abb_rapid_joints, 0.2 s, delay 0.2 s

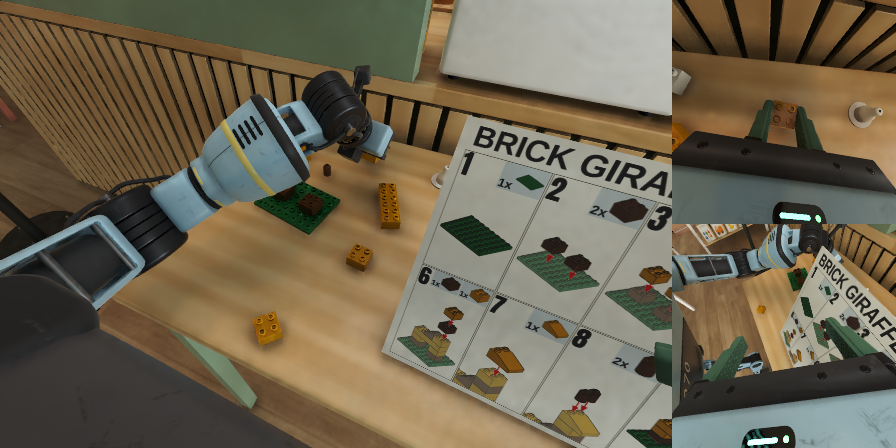R joints 87 38 -14 137 -82 90 8, 382 -114 275, 20 79 -57, 97 -25 -1, 110. L joints 87 26 -45 84 -147 74 30, 723 188 41, 65 -10 -75, -15 -99 0, 31. Torso joints 320. Base. Camera 212 32 436, 59 27 -76, 42 -91 0
T_ROB_R: MoveAbsJ [86.9,37.8,-14.4,137.2,-81.9,90.1,8.4], vmax, fine, tool0;
T_ROB_R: g_MoveTo 110.0;
T_ROB_L: MoveAbsJ [87.4,25.6,-45.4,84.2,-147.0,73.6,30.1], vmax, fine, tool0;
T_ROB_L: g_MoveTo 30.7;
Set_torso [319.6];
Set_base [0.0,0.0,0.0];

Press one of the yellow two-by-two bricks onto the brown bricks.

T_ROB_L: MoveAbsJ [82.4,37.8,-40.8,104.4,-141.7,81.8,33.4], vmax, fine, tool0;
T_ROB_L: g_MoveTo 21.3;
Set_base [0.1,0.2,0.0];
